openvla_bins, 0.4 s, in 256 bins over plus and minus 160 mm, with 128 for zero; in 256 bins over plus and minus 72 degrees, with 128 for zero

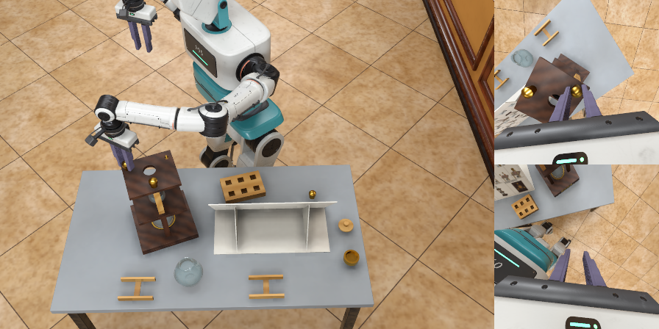R -363 -415 1795, 2 62 79, -94 -26 23, 32. L -393 -1 1658, 2 62 79, -87 -37 32, 27. Base. Camera 1655, -2 -62 -79

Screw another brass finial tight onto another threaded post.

128 128 128 128 128 128 64 128 129 130 129 159 168 0 128 128 128
